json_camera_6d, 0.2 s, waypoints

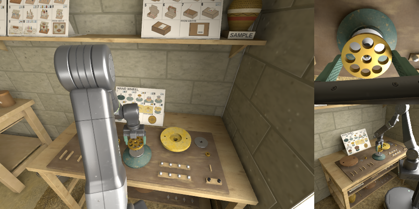R -126 221 762, 0 84 54, 100 -1 1, 93. Base. Camera 730, 0 -84 -54
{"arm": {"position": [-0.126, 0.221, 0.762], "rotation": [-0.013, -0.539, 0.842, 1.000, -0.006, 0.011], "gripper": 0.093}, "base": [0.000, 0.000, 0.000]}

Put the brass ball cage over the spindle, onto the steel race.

{"arm": {"position": [-0.126, 0.234, 0.770], "rotation": [-0.013, -0.540, 0.842, 1.000, -0.006, 0.011], "gripper": 0.083}, "base": [0.000, 0.000, 0.000]}
